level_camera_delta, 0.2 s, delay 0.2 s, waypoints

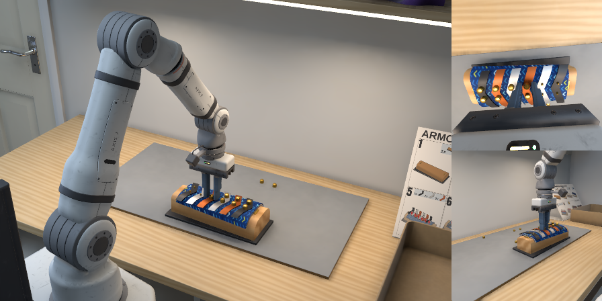R -28 800 1247, 0 100 0, -89 0 45, 19. Camera 896, 1 47 88, 100 -1 0

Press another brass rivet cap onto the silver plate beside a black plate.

R503482504499500500506
